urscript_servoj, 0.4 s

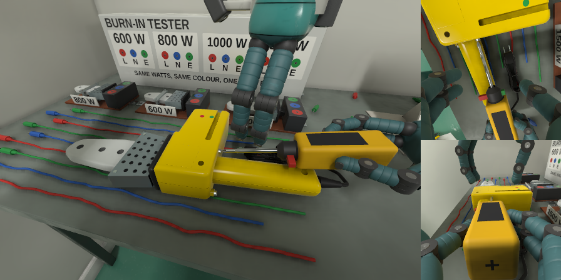R joints 59 66 -84 92 3 53 142, 395 -117 87, -7 99 -16, 100 7 0, 35, tips 0 -25 144, 12 27 146, -12 27 146. L joints 86 32 -68 102 -97 93 70, 396 -4 127, -1 0 -100, 96 -28 0, 74, tips 0 46 146, 12 -45 146, -12 -45 146. Torso joints 480. Base. Head 14 40. Camera 191 20 244, 75 18 -64, 23 -97 0
servoj([1.0225, 1.1592, -1.4739, 1.6050, 0.0472, 0.9248, 2.4764]) # right
rq_move(184) # right
set_thumb([0.000, -0.025, 0.144]) # right
set_index([0.012, 0.027, 0.146]) # right
set_middle([-0.012, 0.027, 0.146]) # right
servoj([1.5071, 0.5544, -1.1914, 1.7726, -1.6900, 1.6250, 1.2193]) # left
rq_move(106) # left
set_thumb([0.000, 0.046, 0.146]) # left
set_index([0.012, -0.045, 0.146]) # left
set_middle([-0.012, -0.045, 0.146]) # left
set_torso([0.480])
set_base([0.000, 0.000, 0.0000])
set_head([0.2371, 0.6970])

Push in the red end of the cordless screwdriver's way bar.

servoj([1.0219, 1.1586, -1.4737, 1.6061, 0.0477, 0.9247, 2.4763]) # right
rq_move(215) # right
set_thumb([0.000, 0.014, 0.124]) # right
set_index([0.012, -0.008, 0.131]) # right
set_middle([-0.012, -0.009, 0.131]) # right
servoj([1.5176, 0.4994, -1.1909, 1.7382, -1.6992, 1.6310, 1.4167]) # left
rq_move(105) # left
set_thumb([0.000, 0.047, 0.145]) # left
